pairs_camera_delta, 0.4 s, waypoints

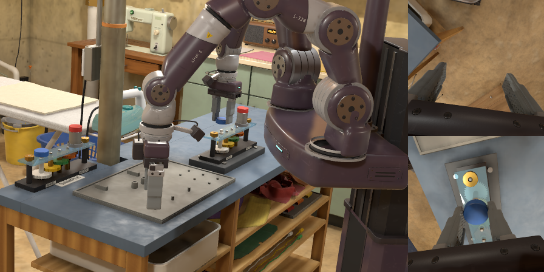R 58 -56 2144, -8 96 28, -86 -21 47, 39. L -107 120 1418, -8 95 29, 13 30 -95, 94. Base. Camera 712, 8 -95 -29

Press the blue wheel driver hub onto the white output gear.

R: position x=-1 y=+9 z=+3 grip=-10 | L: position x=+0 y=+0 z=+0 rotation rx=+0.0 ry=+0.0 rz=+0.1 | base forward=+0 left=+0 turn_left=+0.0
